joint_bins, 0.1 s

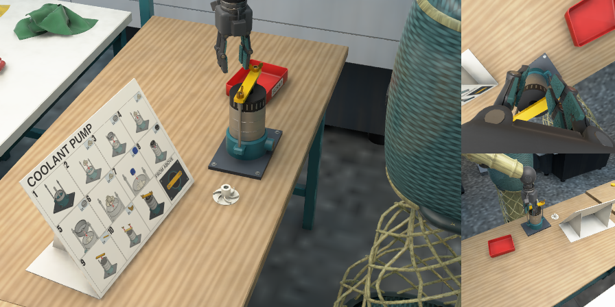R joints 135 33 43 123 -65 -59 -60, 600 -120 232, 0 -1 -100, -80 -59 0, 44. Torso joints 657. Camera 122 1357 1131, 25 -75 -61, -95 -31 0

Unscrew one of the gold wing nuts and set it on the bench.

129 124 129 130 130 131 137 100 128
